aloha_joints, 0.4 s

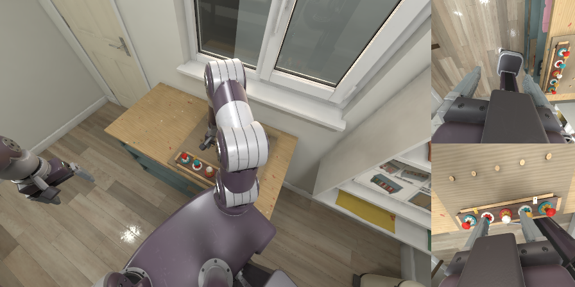R joints 32 11 52 103 0 14 41, 305 -339 202, 0 0 -100, -95 -30 0, 70. L joints -2 0 32 93 0 56 2, 415 177 412, 0 0 -100, 0 -100 0, 94. Torso joints 841. Base. Head -43 57. Camera -7 -48 923, 40 -37 -84, -68 -73 0
[-0.032, -0.004, 0.550, 1.625, 0.000, 0.972, 0.032, 1.00, 0.550, 0.187, 0.915, 1.798, 0.006, 0.237, 0.708, 0.75, 0.841, 0.000, 0.000, 0.000, -0.745, 1.001]

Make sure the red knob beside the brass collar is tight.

done
